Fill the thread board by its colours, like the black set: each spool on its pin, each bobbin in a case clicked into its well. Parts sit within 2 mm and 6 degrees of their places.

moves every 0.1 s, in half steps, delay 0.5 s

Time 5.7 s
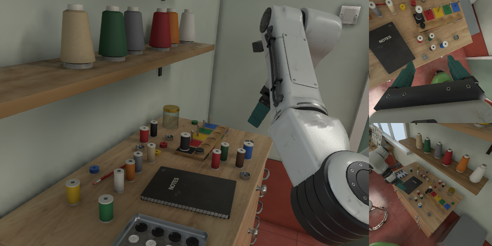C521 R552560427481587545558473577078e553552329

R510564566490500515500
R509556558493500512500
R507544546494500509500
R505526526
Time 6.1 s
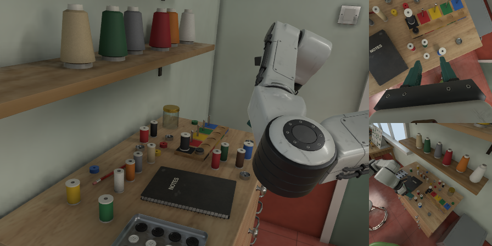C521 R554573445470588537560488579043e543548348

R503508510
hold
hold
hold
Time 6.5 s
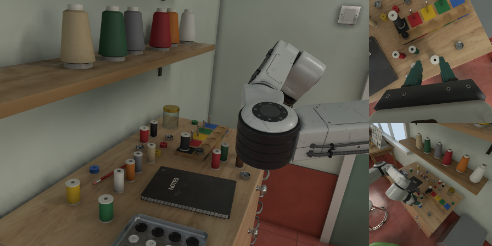C521 R556585458461587531561499579043e538548368

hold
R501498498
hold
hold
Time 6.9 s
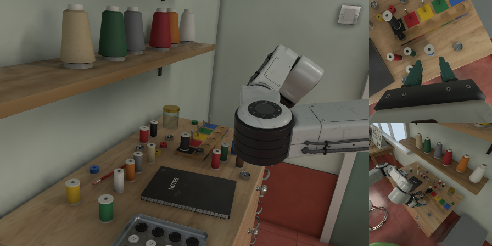C521 R556587460460587530561500579043e538549372

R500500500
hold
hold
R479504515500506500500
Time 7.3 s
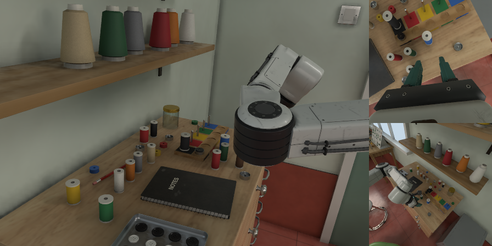C521 R556587460461587530561500579043e538549372

R459508533500514500500
R443512544500520500500
R438512546502520501500
R442514542502516501500
R454514533500512500500
R475508520
R491502507
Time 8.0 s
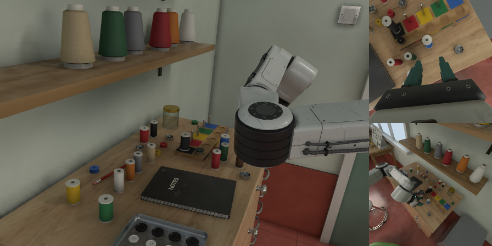C521 R552588463462587532565500576043e538550371

hold
hold
R498524506
R494548509
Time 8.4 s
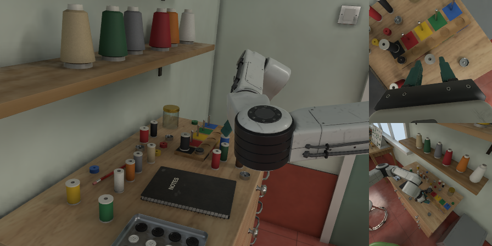C521 R541591472466587536573500568043e538551372

R495550507
R497534503
R497518501
hold
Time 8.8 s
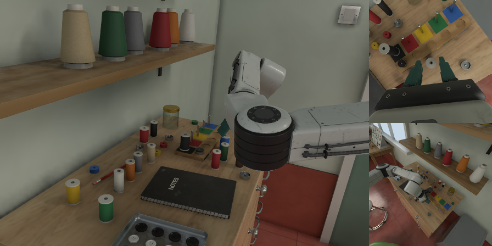C521 R539592473466587537574500568043e538551372

hold
hold
R502498501502500501482
hold
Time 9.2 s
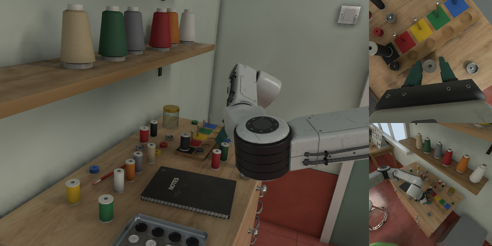C521 R538601474466587537574500568043e539556372

R500500500500500500500
hold
hold
hold
R500486511
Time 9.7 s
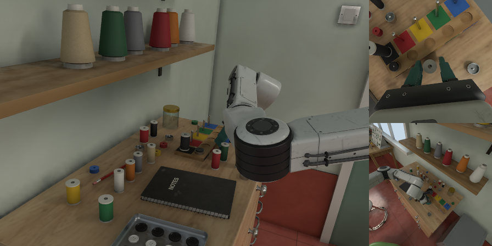C521 R538601474466586537574500568043e539557372

R496460531
R491440555
R485436574
R481444591
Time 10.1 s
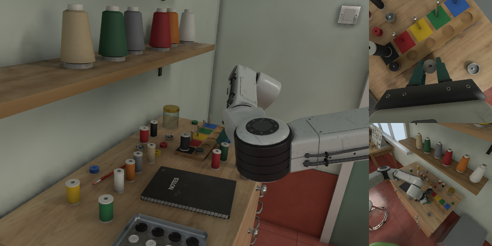C521 R538601474466587537574500568029e539557372

R477458601
R475474604
R475486606e519480598
R478494599e523482593
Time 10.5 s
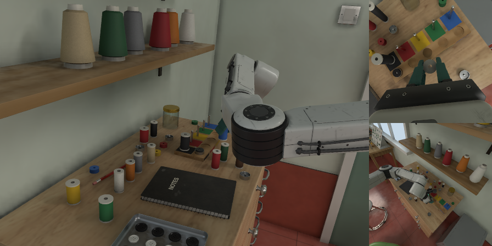C521 R537593482466587537574500568029e538553379

R482500583e523490576
R487502555e518494552
R492502525
hold
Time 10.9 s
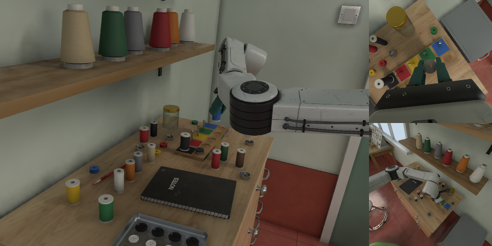C521 R532585503467587536574500568029e539546398

R500500500500500500500
hold
hold
R500510500
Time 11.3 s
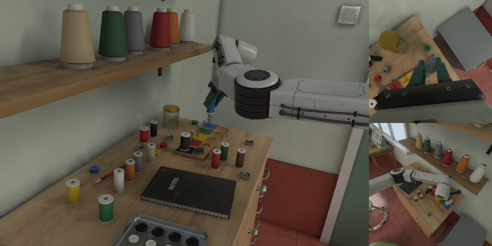C521 R529584518466587537573500568029e544544414

R500518500
R500524500
R500524500
R500536500
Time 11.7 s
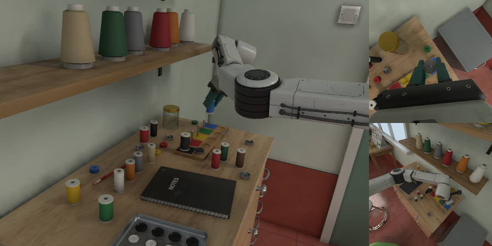C521 R528585518466587537573500568029e544543415

R500546500
R500542500
R500530500
R500516500
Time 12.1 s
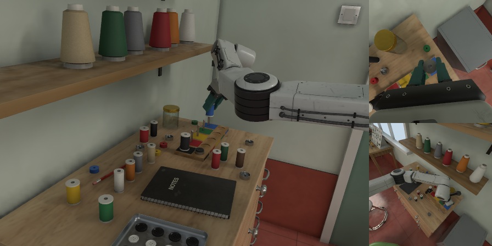C521 R528588518466587537573500568029e544545415

hold
hold
R500502500500500500515
hold
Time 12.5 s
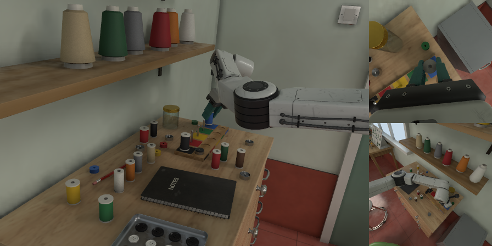C521 R528597518466587537573500568029e544550414

hold
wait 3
R503494499
R510474487
R515452474500498500500
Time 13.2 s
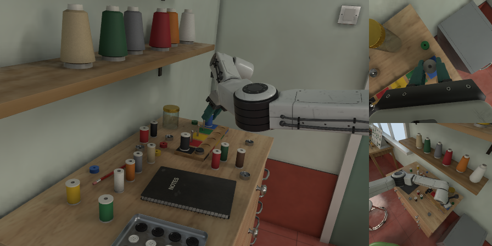C521 R528598518466586537574500568029e544551414

R506448453500492500500
R491458436500488500500
R471472417500484500500e477482428
R456480405500482500500
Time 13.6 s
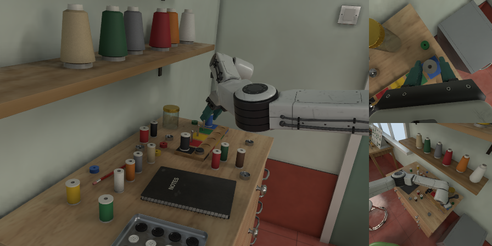C521 R528598518466587537574500568044e544551414

R449486397498480499500
R447492395498480499500
R445496396500480500500
R445498396500480500500
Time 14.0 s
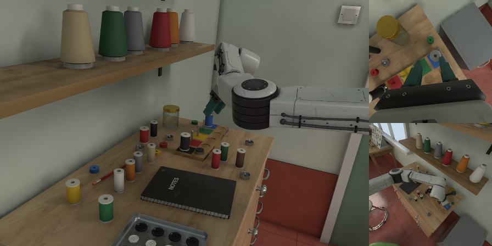C521 R529589509464586535570500571044e541547407

R447498397498480499500
R447498395498480499500
R447498395500480500500
R447500395500480500500
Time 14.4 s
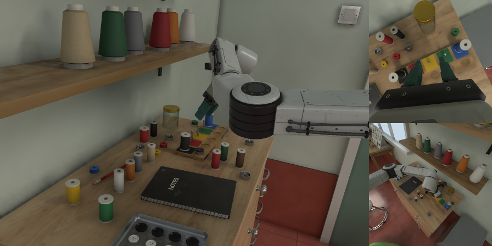C521 R519586488460587530560500580044e537546389

R447502395500480500500e516500422
R449502396500480500500e519500426
R450502394500480500500e522498425
R450504394500480500500e524500430
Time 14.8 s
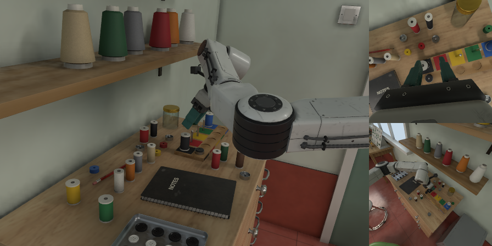C521 R508585466456587524548500588044e538547371

R448504393498480499500e525506439
R449504396498480499500e526504441
R449506396500480500500
R449506396499480502500
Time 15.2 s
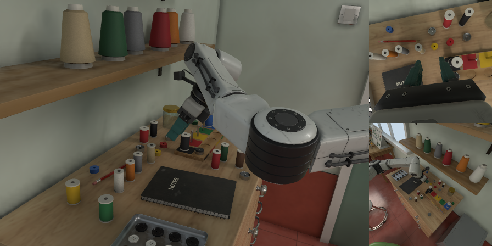C521 R497586444453587518535500594044e541547354

R449506396499480502500
R449508396500480500500
R449508397500480500500
R451510403500482500500
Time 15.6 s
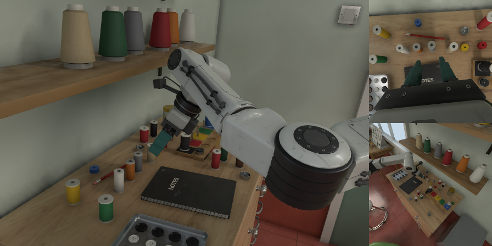C521 R486587422452587510521500598044e546548340

R458512416500486500500
R467512433500490500500
R481508462
hold
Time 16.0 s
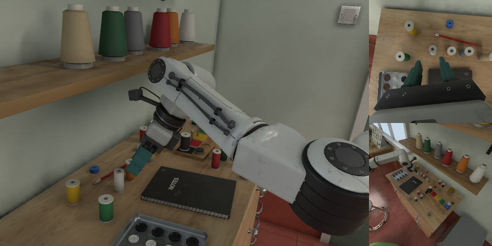C521 R476588400450587503506500600044e551549331

hold
hold
hold
hold
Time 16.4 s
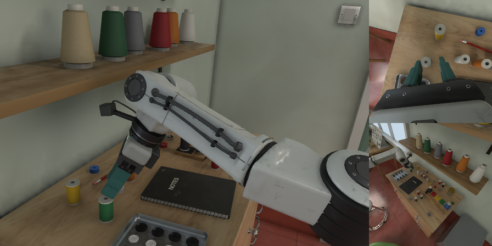C521 R467591382450587498496500600044e555551326

R496524499
R493548497
R492552499
R496534500
R498516499
hold
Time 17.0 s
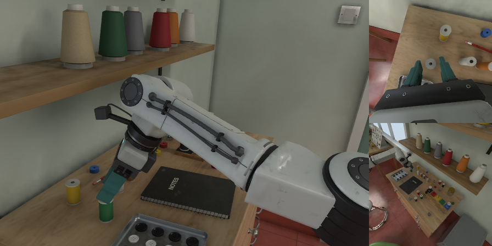C521 R466591381450587498495500600044e555551326

hold
hold
R502500501500500500482
hold
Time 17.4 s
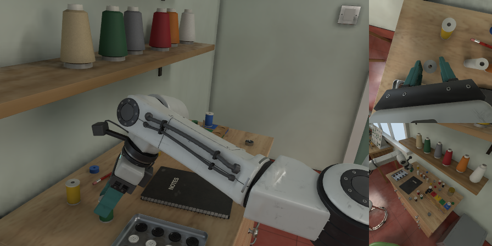C521 R464600380450587498495500600044e555556327

hold
hold
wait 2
R507486509e499484497
R518462525500502500496
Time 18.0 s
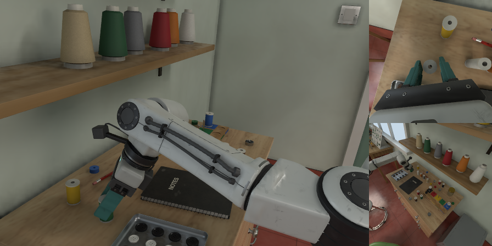C521 R464601380450587498495500600042e555556327

R532442543500508500500
R547438560500514500500
R556446574500520500500
R561458585500522500500
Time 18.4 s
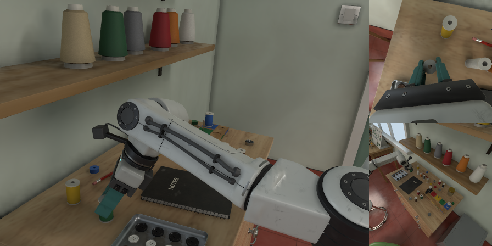C521 R464601380450587498495500600029e555556327

R559472590500520500500
R553480594500520500500
R548488601500522500500
R545492602500522500500
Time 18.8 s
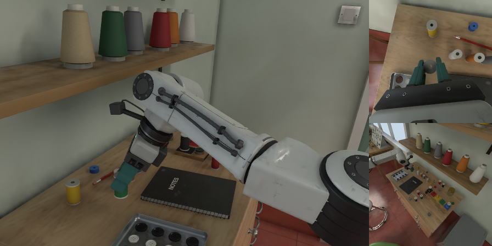C521 R472590390450586501502500600029e554551327

R544494604501522498500
R544496604501520498500
R544496606500520500500e471486562
R542496605500522500500e472488569
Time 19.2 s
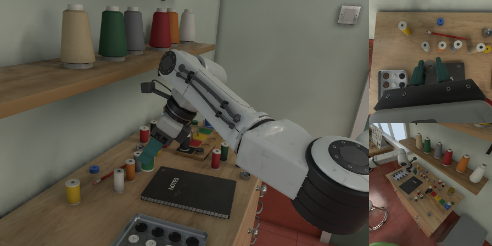C521 R484584409450586509518500598029e551548331

R543494603500522500500
R543496603500520500500
R542496605500520500500
R542498605500522500500
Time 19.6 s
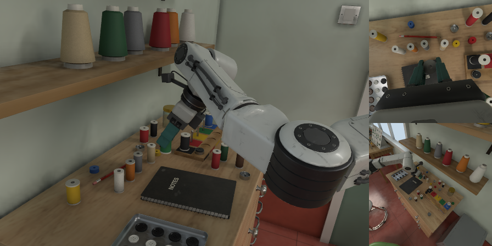C521 R493583431453587516532500595029e545547342

R542498605502522501500
R543500603502520501500
R541504603500520500500
R540506604500522500500
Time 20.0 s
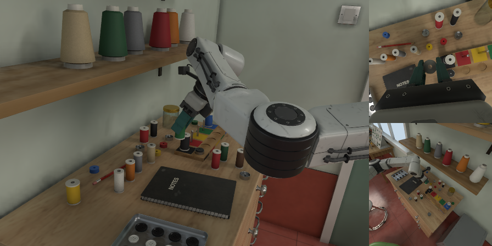C521 R502582453456587523546500589029e540545357

R540508604500522500500
R541510601502520501500e507496580
R537510590502516501500
R530510575502512501500
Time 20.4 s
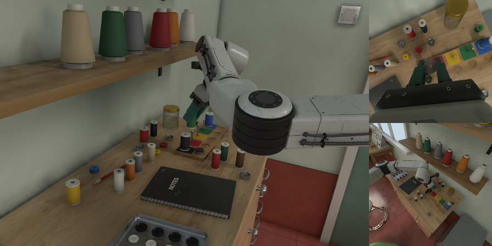C521 R511583475460587529559500581029e537545374

R520506551500508500500
R510502523
hold
hold
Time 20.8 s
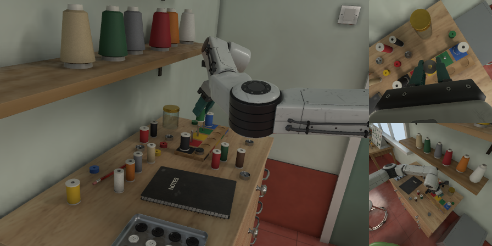C521 R519585496464587535570500571029e538545392

R499506497
R499512497
R501518498
R502522501
